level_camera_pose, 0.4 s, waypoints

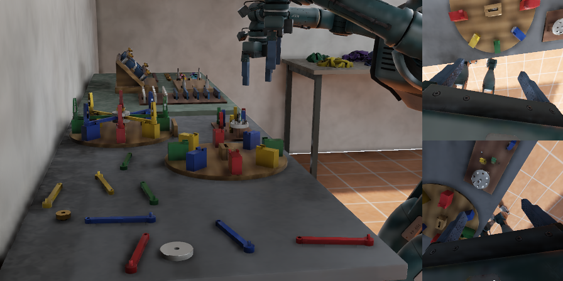R 147 233 1720, -1 100 1, 65 0 76, 110. L 168 150 1457, 0 100 0, 22 0 98, 110. Base. Camera 427, 0 24 97, 100 0 0
R537558680499600501565500576110 L542538614500600500522500598110 B500500500

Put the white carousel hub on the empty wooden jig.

R537558680499600501565500576072 L542538614500600500522500598070
